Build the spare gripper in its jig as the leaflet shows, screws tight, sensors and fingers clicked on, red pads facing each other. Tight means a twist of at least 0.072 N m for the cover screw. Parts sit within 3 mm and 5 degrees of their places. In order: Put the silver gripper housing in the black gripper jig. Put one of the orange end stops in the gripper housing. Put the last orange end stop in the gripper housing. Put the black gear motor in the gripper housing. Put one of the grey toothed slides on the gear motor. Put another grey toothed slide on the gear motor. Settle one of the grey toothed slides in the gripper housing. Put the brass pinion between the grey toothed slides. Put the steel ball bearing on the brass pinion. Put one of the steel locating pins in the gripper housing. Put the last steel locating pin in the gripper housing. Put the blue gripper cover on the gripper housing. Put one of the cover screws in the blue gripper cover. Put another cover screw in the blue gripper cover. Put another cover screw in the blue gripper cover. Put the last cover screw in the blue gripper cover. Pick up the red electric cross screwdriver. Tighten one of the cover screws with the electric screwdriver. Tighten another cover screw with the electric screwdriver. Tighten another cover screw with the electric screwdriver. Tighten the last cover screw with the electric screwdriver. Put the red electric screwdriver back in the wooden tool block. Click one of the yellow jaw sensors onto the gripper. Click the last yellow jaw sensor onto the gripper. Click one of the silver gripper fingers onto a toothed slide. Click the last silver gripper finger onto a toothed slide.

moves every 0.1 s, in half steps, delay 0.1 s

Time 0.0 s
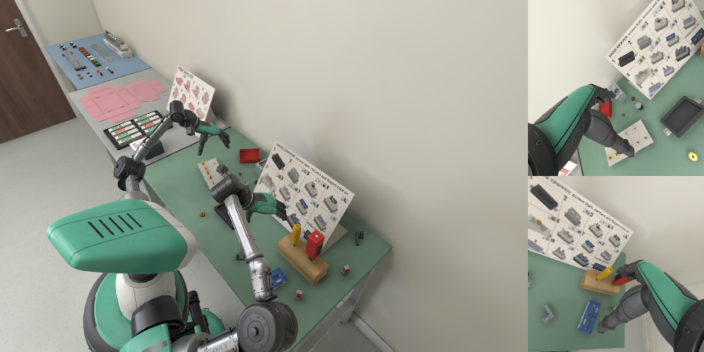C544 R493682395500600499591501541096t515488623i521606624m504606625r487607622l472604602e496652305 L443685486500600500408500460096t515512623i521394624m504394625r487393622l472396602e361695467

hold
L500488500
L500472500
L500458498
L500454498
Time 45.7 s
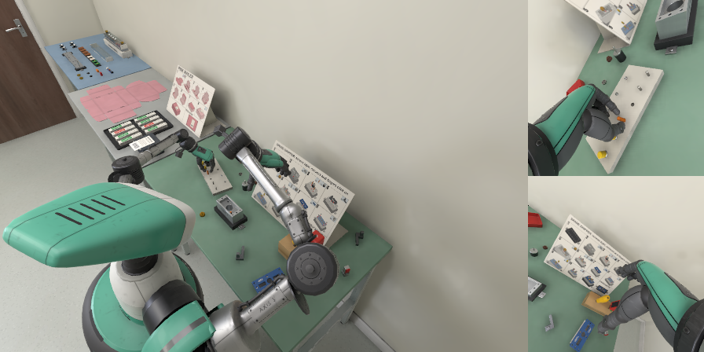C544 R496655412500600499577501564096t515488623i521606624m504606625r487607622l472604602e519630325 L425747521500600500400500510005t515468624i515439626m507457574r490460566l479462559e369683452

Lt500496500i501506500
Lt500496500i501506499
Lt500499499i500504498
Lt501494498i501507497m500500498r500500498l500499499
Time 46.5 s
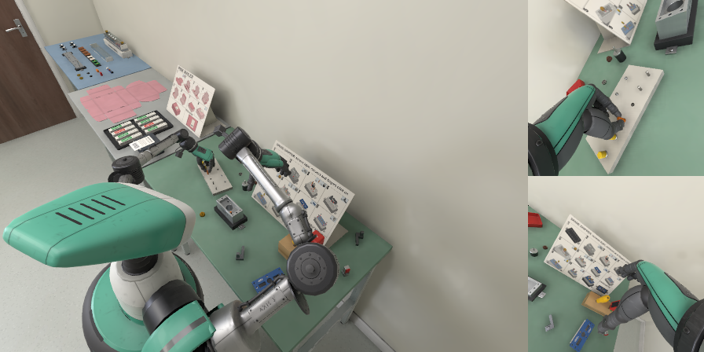C544 R496655412500600499577501564096t515488623i521606624m504606625r487607622l472604602e519630325 L425747521500600500400500510000t515464624i516445626m507456571r490460563l479461557e369683452

Lt501494498m500500497l501499498
Lm500500497r500499497l500499498
L500490500
L500472498m500499498l500499499
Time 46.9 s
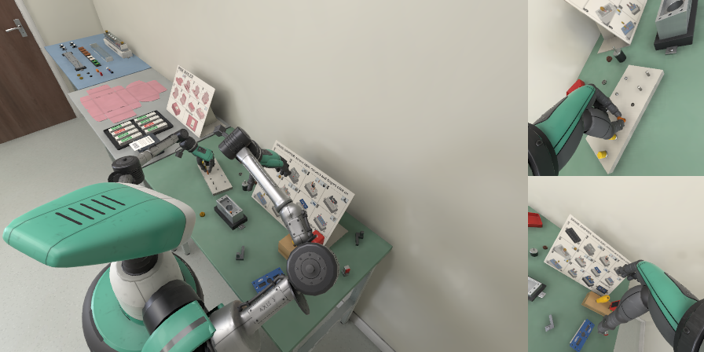C544 R496655412500600499577501564096t515488623i521606624m504606625r487607622l472604602e519630325 L425747521500600500400500510000t515464624i516445626m507456567r490460560l479460554e369683452

L508456486500504500500
L522450462498510500500r500499499l500499499
L537454436498516500500
L549462414500522498500
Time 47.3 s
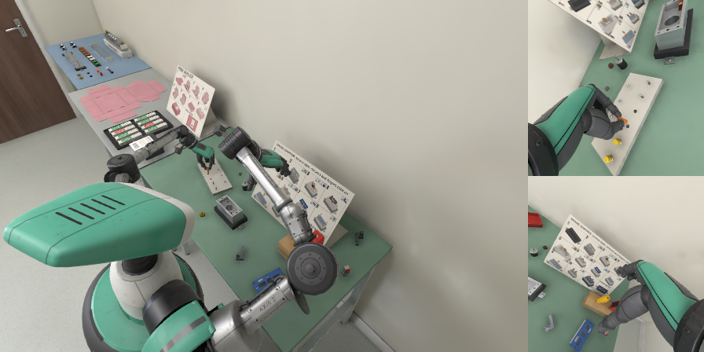C544 R496655412500600499577501564096t515488623i521606624m504606625r487607622l472604602e519630325 L427739517500600500401500513000t515464624i516445626m507455566r490459559l479459553e365679451

L557470401500526498500
L559474397498528498500
L559474395498528498500
L559474397498528498500
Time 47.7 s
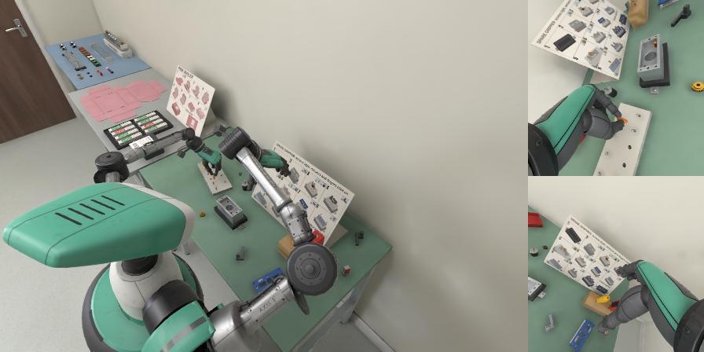C544 R496655412500600499577501564096t515488623i521606624m504606625r487607622l472604602e519630325 L440731494501600500406501533000t515464624i516445626m507455566r490458558l478459553e357675448

L557476403498526500500e504494502
L553478411498524500500
L545480424498522498500
L537488436498518498500
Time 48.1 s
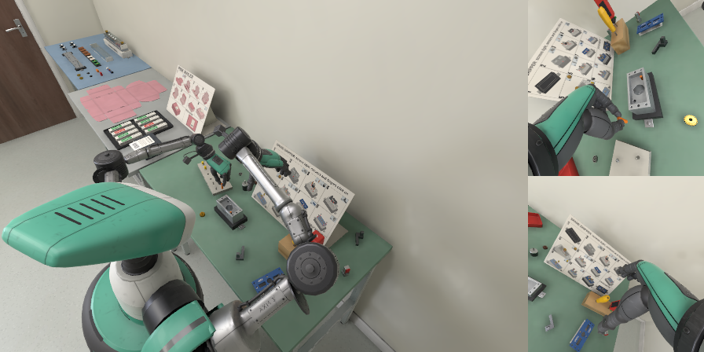C544 R496655412500600499577501564096t515488623i521606624m504606625r487607622l472604602e519630325 L450727476501600500413500549000t515464624i516445626m507455566r490458558l478459553e358674449

L526498454500512498500
L514514474500506500500
L506520490
hold
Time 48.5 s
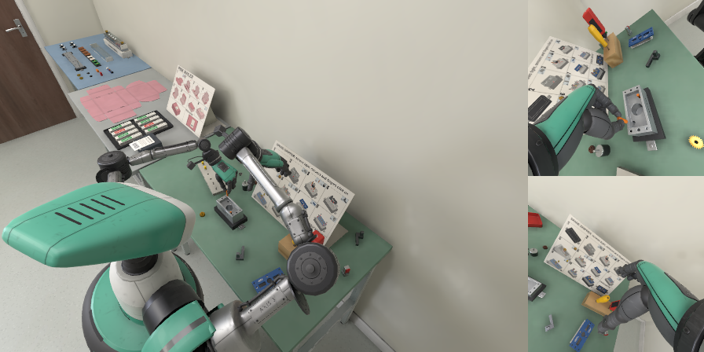C544 R496655412500600499577501564096t515488623i521606624m504606625r487607622l472604602e519630325 L456727466501600500418501557000t515464624i516445626m507455566r490458558l478459553e360676450

hold
L500500500500502498500
hold
L500498500500500500500
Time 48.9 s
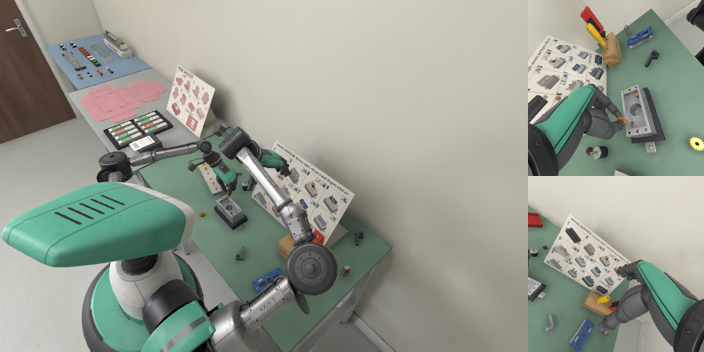C544 R496655412500600499577501564096t515488623i521606624m504606625r487607622l472604602e519630325 L456728466502600500418501557000t515464624i516445626m507455566r490458558l478459553e361676450

L498502500
L496512500498500498500
L494520500496500496500
L496520500498500496500
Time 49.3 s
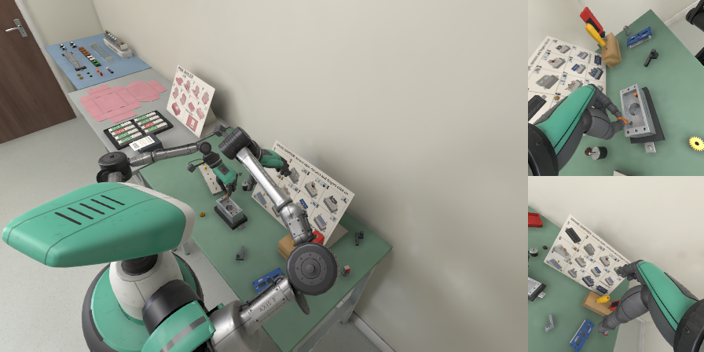C544 R496655412500600499577501564096t515488623i521606624m504606625r487607622l472604602e519630325 L455731466503600498418504557000t515464624i516445626m507455566r490458558l478459553e360677450

L498518500
L500514498498500498500
L500508498
hold
